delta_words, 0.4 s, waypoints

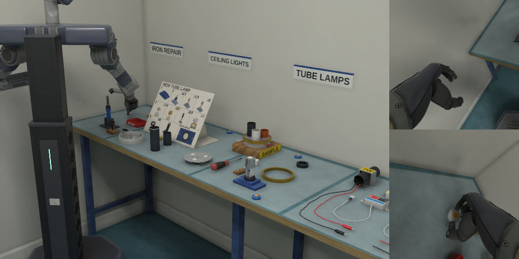R -407 832 2840, 0 100 0, 2 0 100, 18, tips 17 23 107, 17 69 108, 6 45 63, -10 41 57, -21 41 51. L -799 698 2494, 0 100 0, 30 0 -95, 52, tips 14 -13 124, 23 -80 126, 6 -80 126, -10 -41 66, -22 -40 59. Base. Camera 858, 0 31 95, 100 0 0

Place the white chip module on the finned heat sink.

R right 8 up 86 near 57 ccw 6 close 15t500505498i501493498m500500500r500500500l500501499 L near 1 tipaway 0 close 1t500501500i500500500m500500500r500500500l500500500 B500500500
